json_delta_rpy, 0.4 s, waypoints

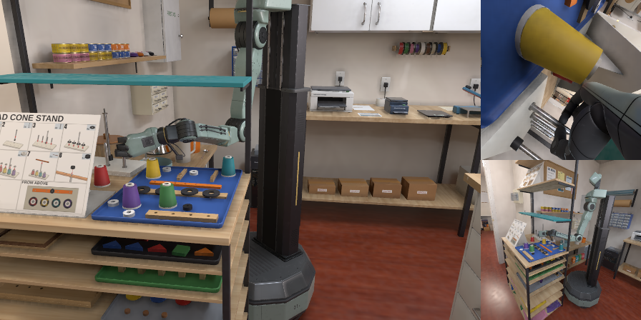R 677 -14 954, 32 -93 -18, 93 34 -10, 0, tips 23 43 128, 24 68 131, 8 54 75, -13 52 67. Base. Camera 1096 1293 1327, -57 -76 -31, -80 60 0

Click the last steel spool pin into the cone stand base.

{"arm": {"position": {"x": -0.2, "y": -0.1, "z": 0.3}, "grip": 0.06, "thumb": {"thumb_x": -0.1, "thumb_y": -6.7, "thumb_z": 0.1}, "index": {"index_x": -0.6, "index_y": 6.6, "index_z": -0.8}, "middle": {"middle_x": 0.0, "middle_y": -0.5, "middle_z": 2.0}, "ring": {"ring_x": 0.0, "ring_y": -1.0, "ring_z": 1.5}}, "base": {"forward": -0.1, "left": 0.0, "turn_left": 0.0}}
